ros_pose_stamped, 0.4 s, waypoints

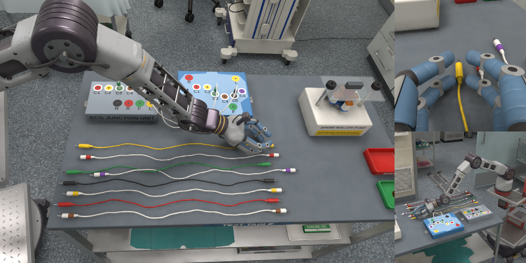R 1115 -241 36, 84 -38 -39, -42 -91 -1, 13, tips 18 -14 147, 18 15 147, -18 15 147, -18 -15 146. Base. Camera 705 -570 767, 25 49 -84, 93 -35 8
pose: {position: {x: 1.1152, y: -0.2411, z: 0.0357}, orientation: {x: 0.812, y: -0.182, z: 0.542, w: 0.114}}
gripper: {position: 0.0129}
thumb: {thumb_x: 0.0184, thumb_y: -0.0143, thumb_z: 0.1467}
index: {index_x: 0.0184, index_y: 0.0146, index_z: 0.1470}
middle: {middle_x: -0.0184, middle_y: 0.0149, middle_z: 0.1469}
ring: {ring_x: -0.0184, ring_y: -0.0147, ring_z: 0.1465}
base: {forward: 0.0000, left: 0.0000, turn_left: 0.000}

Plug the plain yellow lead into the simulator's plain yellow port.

pose: {position: {x: 1.1201, y: -0.2410, z: 0.0343}, orientation: {x: 0.811, y: -0.183, z: 0.542, w: 0.120}}
gripper: {position: 0.0130}
thumb: {thumb_x: 0.0184, thumb_y: -0.0139, thumb_z: 0.1466}
index: {index_x: 0.0184, index_y: 0.0147, index_z: 0.1469}
middle: {middle_x: -0.0184, middle_y: 0.0148, middle_z: 0.1470}
ring: {ring_x: -0.0184, ring_y: -0.0154, ring_z: 0.1466}
